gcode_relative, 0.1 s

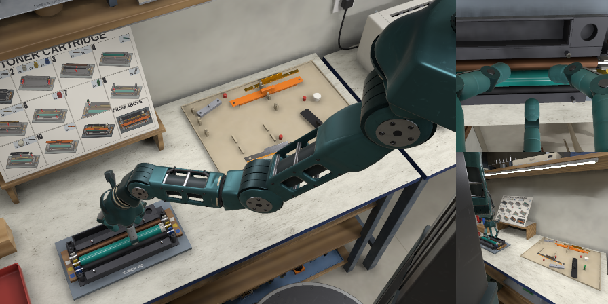R 553 176 85, -1 -2 -100, -89 -46 2, 45, tips 0 -35 151, 25 15 152, -25 14 153. Base. Camera 36 581 1252, 30 -51 -80, -85 -53 3

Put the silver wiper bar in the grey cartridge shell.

G91 G1 X-8.7 Y-25.8 Z0.2 A0.0 B0.0 C-1.7 S42.2
